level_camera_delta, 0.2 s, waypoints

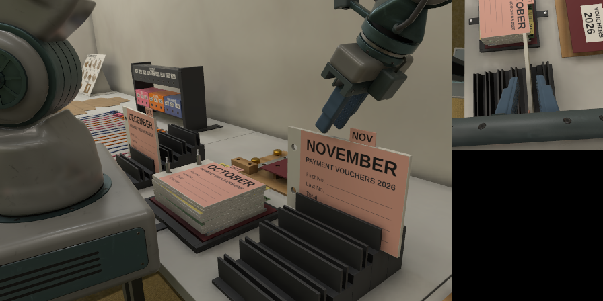R 152 130 516, -32 84 44, 82 0 58, 24. Base. Camera 364, -1 31 95, 100 5 0

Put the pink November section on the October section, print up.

R500510501 B500500500
